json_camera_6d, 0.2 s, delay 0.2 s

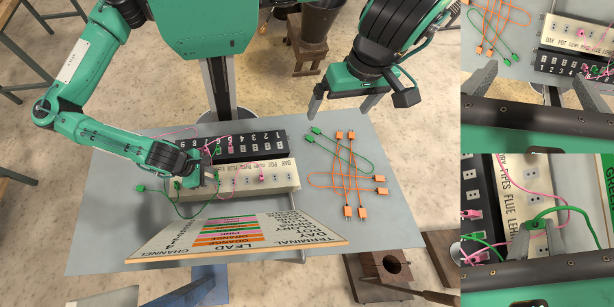R -54 78 709, 57 33 75, 6 89 -44, 24. L 242 -96 477, 7 44 90, -99 11 2, 110. Camera 818, -7 -44 -90
{"right": {"position": [-0.054, 0.078, 0.709], "rotation": [0.818, -0.300, -0.491, 0.063, 0.895, -0.442], "gripper": 0.024}, "left": {"position": [0.242, -0.096, 0.477], "rotation": [0.095, 0.893, -0.440, -0.993, 0.114, 0.018], "gripper": 0.110}}

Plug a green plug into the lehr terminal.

{"right": {"position": [-0.052, 0.083, 0.719], "rotation": [0.817, -0.306, -0.488, 0.072, 0.894, -0.441], "gripper": 0.000}, "left": {"position": [0.242, -0.096, 0.477], "rotation": [0.094, 0.893, -0.441, -0.993, 0.114, 0.018], "gripper": 0.110}}
